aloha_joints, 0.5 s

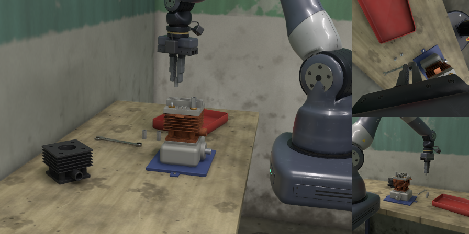R joints 33 36 80 0 64 -105, 464 -260 962, 1 0 -100, -95 32 -1, 11. Torso joints 490. Base. Camera 203 1101 1238, 18 -94 -27, -98 -20 3
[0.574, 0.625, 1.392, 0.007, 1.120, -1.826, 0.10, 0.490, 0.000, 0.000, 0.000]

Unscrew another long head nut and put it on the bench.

[0.614, 0.823, 1.383, 0.005, 0.928, -1.507, 0.00, 0.490, 0.000, 0.000, 0.000]
